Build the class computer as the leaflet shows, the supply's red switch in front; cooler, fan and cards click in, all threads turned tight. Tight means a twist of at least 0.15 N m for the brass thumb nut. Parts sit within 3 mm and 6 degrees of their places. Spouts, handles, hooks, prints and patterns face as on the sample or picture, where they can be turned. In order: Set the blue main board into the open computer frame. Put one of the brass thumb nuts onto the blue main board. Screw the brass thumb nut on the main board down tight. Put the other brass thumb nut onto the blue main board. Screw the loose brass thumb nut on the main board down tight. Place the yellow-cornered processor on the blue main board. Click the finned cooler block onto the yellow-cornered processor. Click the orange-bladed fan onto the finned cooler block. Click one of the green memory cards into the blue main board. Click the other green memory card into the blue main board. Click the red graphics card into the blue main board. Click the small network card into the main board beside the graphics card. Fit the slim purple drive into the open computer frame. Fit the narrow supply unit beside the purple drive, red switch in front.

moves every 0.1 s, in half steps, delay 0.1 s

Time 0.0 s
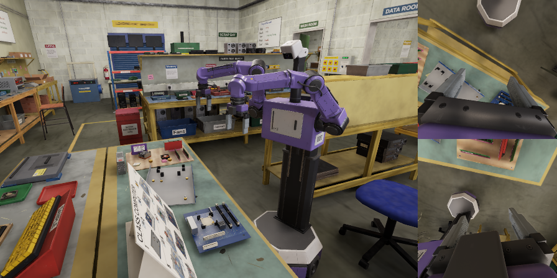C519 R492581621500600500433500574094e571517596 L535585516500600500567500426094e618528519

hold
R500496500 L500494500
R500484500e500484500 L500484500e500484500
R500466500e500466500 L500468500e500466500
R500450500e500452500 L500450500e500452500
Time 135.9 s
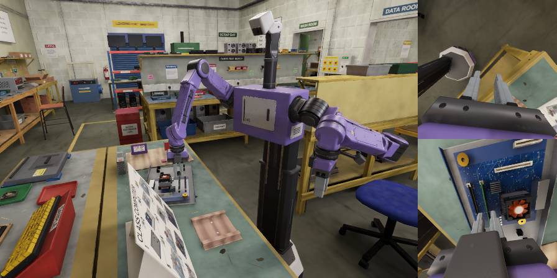C519 R464633496500600500401500488016e489513541 L593607414500600500437500422033e666579446

R498492623501490499500
R498498644501490499500
R499498654501490499500
R500498656500488500500
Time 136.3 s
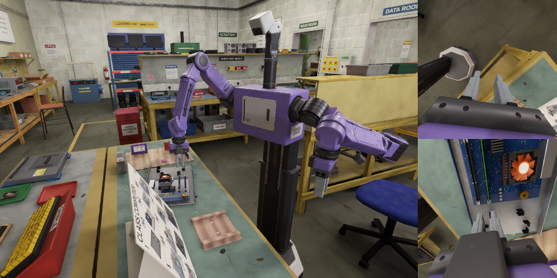C519 R463631518500600500402500482016e488506553 L593607414500600500437500422033e666580446

R499498657500488500500
R500498659500488500500
R498498658503488500500
R498498658503488500500
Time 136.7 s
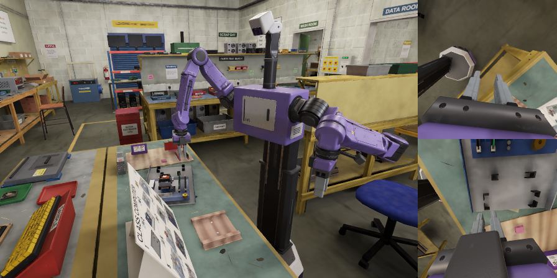C519 R463631546500600499403500475016e487500571 L593607414500600500437500422033e666580446

R498498658503488500500
R499498654503490500500
R501498639503490500500
R500500616503492500500e525500566
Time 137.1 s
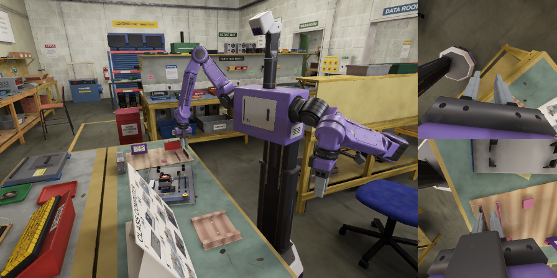C519 R463630574500600499405500468016e489498591 L593607414500600500437500422033e666580446

R500514581503494500500e505508533
R496528549e483516505
R496538522e465522488
R495538510e463522480
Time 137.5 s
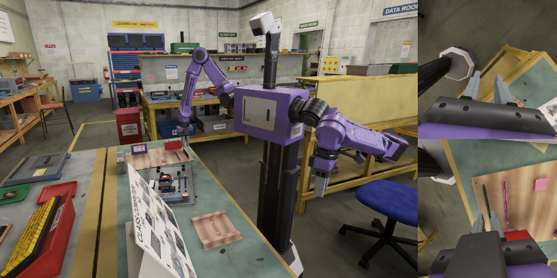C519 R463633588500600499407500464016e491499601 L593607414500600500438500422033e666580446

R498524504e474514483
Re489506491
R500502500
hold
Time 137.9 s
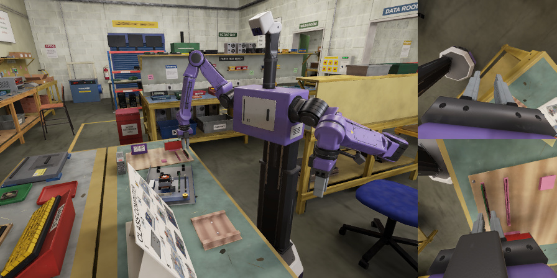C519 R463637588500600500406500465016e486502598 L593607414500600500437500422033e666580446

hold
R500514497
R502526496500498500500
R502536496
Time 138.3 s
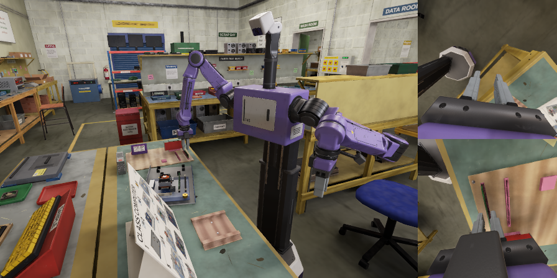C519 R463639588500600500407500464016e485503597 L593607414500600500437500422033e666580446

R500536497
R500524500
R500512500499500501484
R500502500
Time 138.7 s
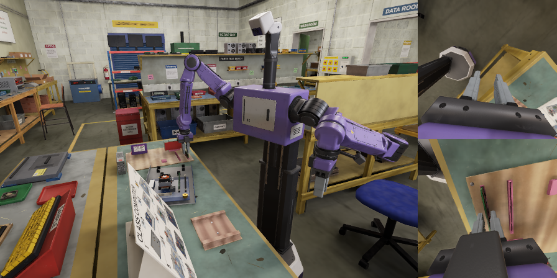C519 R463644588500600500407500464016e479507594 L593607414500600500437500422033e666580446

hold
hold
R503498500
R501486501
R501472499
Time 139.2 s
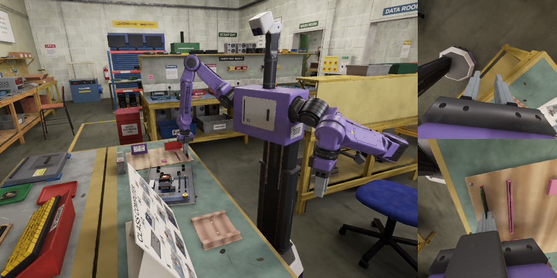C519 R463645588499600500407499464002e479507594 L593607414500600500438500422033e666580446

R503454492
R504446478500502500500
R504456445501504499500
R505474410501508499500
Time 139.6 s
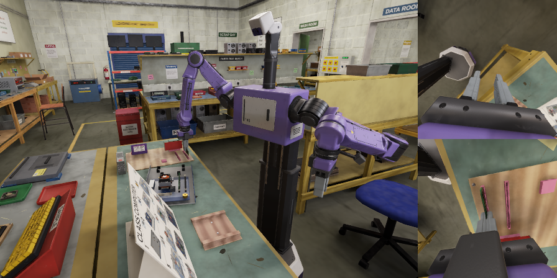C519 R463638586499600500407499464002e485502596 L593607414500600500437500422033e666580446

R508488377500510500500
R510492356499512499500
R515490346497512500500
R515490344497512500500
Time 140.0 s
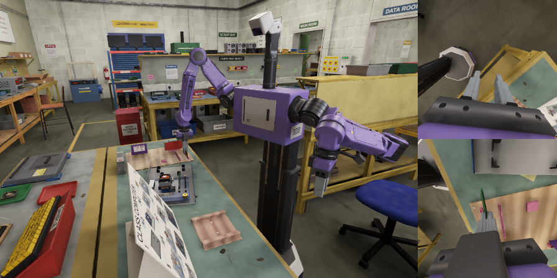C519 R464634567500600501405500469002e487499582 L593607414500600500438500422033e666580446

R515490344497512500500
R514490342497512500500
R512490341497512500500
R512490341497512500500
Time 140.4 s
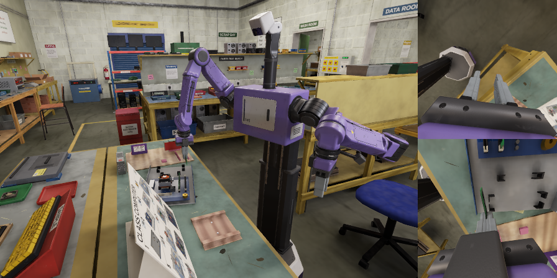C519 R467632539499600501403500477002e489500564 L593607414500600500437500422033e666580446

R512490341499512499500
R512490346499512499500
R511490363497510500500
R510494389497508500500
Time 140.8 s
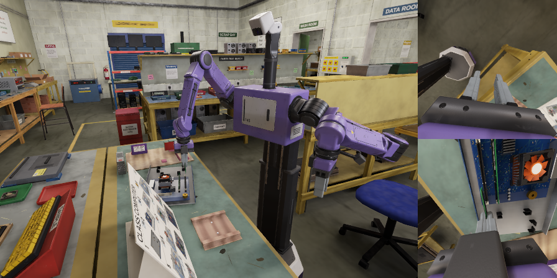C519 R470630511500600501401500484002e493505549 L593607414500600500437500422033e666580446

R505510425497506500500
R502528458
R500538482
R497536494
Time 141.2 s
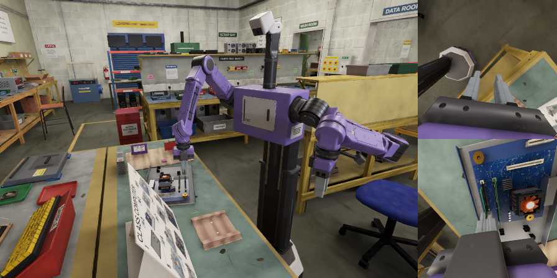C519 R471632495500600501401500488002e494510540 L593607414500600500437500422033e666580446

R497524500
hold
hold
hold
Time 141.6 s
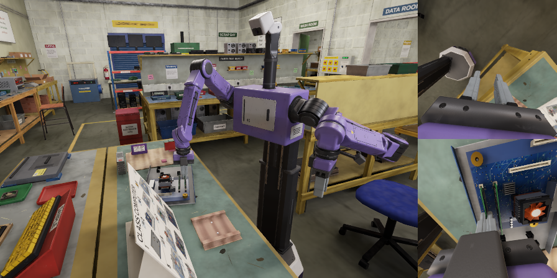C519 R471637494500600500401500488002e493513538 L593607414500600500437500422033e666580446

R501506499
R503512497
R503518497
R501522499
